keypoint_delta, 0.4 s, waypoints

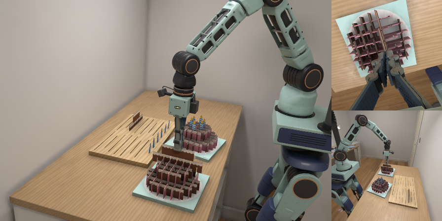R 75 515 972, -1 100 0, 35 0 94, 1. Base. Camera 669, 2 37 93, 100 -6 0

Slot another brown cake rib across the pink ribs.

R500510500502500504498500496 B500500500
